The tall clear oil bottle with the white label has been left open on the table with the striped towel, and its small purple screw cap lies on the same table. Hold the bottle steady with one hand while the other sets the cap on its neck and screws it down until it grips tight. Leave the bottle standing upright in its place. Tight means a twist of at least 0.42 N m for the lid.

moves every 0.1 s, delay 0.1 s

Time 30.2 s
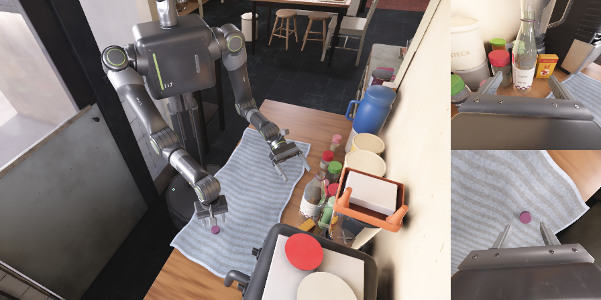C544 R474718381500600500403500476060e430664440 L558697416542530414410500456100e513694532

R498529501 L515501469
R498530500 L520501460
R499522501 L519500460
R499512501 L516499466
L510498478
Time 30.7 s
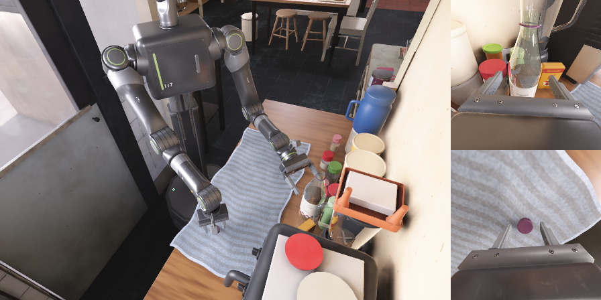C544 R474732381500600501403500477060e430663438 L567698399542530414410500456100e522690516

L505498488
L501498495
R498499502
L499499501
R499499501500500500460 L499499501500500500492
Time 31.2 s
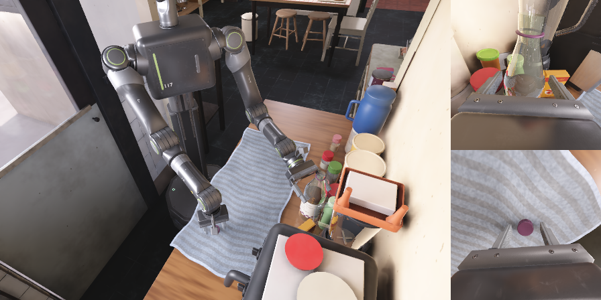C544 R474734381500600500403500476060e430663438 L571698392542530414410500456100e525688509

R499499502500500500460
R498498502500500500460
hold
R498499501500500500460 L498499501500500500492
R498499501500500500460
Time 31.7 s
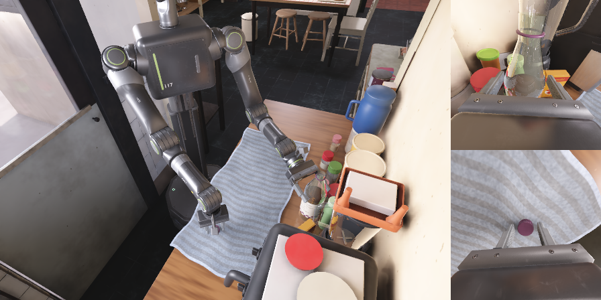C544 R474734381500600500403500477041e430663438 L571698392542530414410500456092e525688509

L499499501500500500492
R498499502
L499499501500500500492
hold
hold
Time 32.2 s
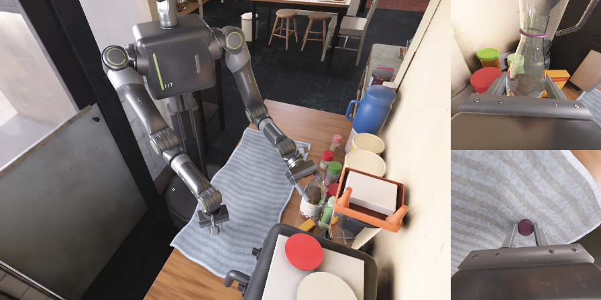C544 R474734381500600500403500477032e430662438 L571698392542530414410499456075e525688509

hold
R498492501 L497496502
R498483500 L494493504500500499492
R500470497500499500500 L487489510
R503458494 L479485517499501499492
